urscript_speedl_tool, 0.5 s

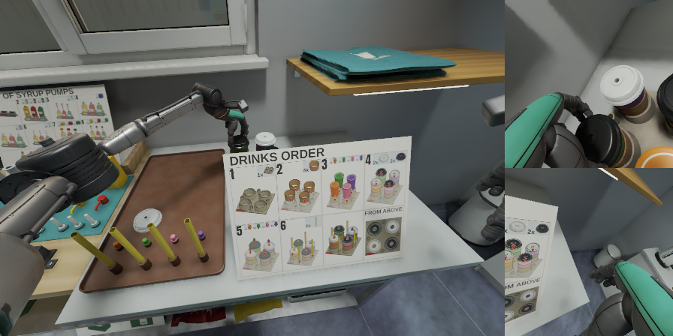R 370 249 183, 0 100 0, 68 0 74, 96, tips 15 -12 123, 21 106 124, 4 106 125, -13 107 122, -28 104 102. L -68 355 596, 0 100 -1, -46 0 -89, 71, tips 15 -3 125, 24 -89 125, 7 -89 125, -10 -41 60, -22 -40 54. Base. Camera 484, -3 64 77, 100 4 0

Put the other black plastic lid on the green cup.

speedl(in_tool([0.000, 0.000, 0.000, 0.00, 0.00, 0.00]), a=5) # right
rq_move(0) # right
set_thumb([0.000, 0.000, 0.000]) # right
set_index([0.000, 0.000, 0.000]) # right
set_middle([0.000, 0.000, 0.000]) # right
set_ring([0.000, 0.000, 0.000]) # right
set_little([0.000, 0.000, 0.000]) # right
speedl(in_tool([0.000, 0.000, 0.002, 0.00, 0.00, 0.00]), a=5) # left
rq_move(62) # left
set_thumb([-0.001, 0.012, -0.002]) # left
set_index([0.002, -0.010, -0.001]) # left
set_middle([0.000, -0.003, 0.000]) # left
set_ring([0.000, -0.001, -0.002]) # left
set_little([0.000, 0.000, 0.000]) # left
set_base([0.000, 0.000, 0.000])
